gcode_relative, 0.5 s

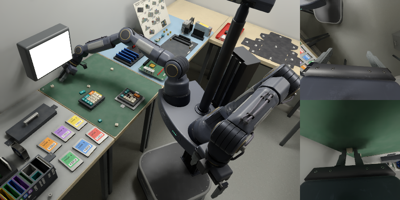R 627 -602 16, 68 10 -73, -15 99 -1, 24. L 327 411 358, 0 0 -100, 0 100 0, 110. Base. Camera 707 623 1054, -37 -60 -71, -90 42 11

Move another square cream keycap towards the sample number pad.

T1 G91 G1 X-4.1 Y-0.1 Z8.8 A0.0 B0.0 C0.0 S12.8
